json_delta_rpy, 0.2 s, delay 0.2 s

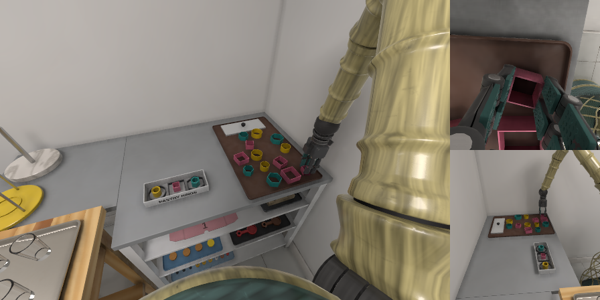R 486 -617 885, -1 1 -100, -95 32 2, 36. Base. Head -24 41. Camera 127 -35 1478, 69 -31 -66, -41 -91 0

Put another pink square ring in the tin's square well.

{"arm": {"position": {"x": 1.6, "y": 8.6, "z": 22.9}, "rotation": {"roll": 0.0, "pitch": -0.1, "yaw": 1.5}, "grip": 0.27}}
